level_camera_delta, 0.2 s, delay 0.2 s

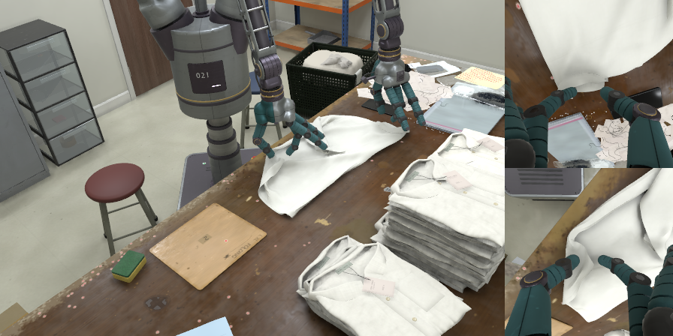R 2 1035 1487, 4 100 -2, 100 -4 3, 42, tips 0 -36 232, 37 165 206, 0 34 235, -37 164 206. L 451 1016 1668, 3 100 -5, -38 6 92, 53, tips 0 41 232, 37 -164 206, 0 -40 235, -37 -164 207. Camera 1851, -6 60 80, 99 10 0

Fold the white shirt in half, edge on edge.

R500500500500500500499t500500500i500500500m500500500r500500500 L435497535492484495499t500500500m500501500r500500500
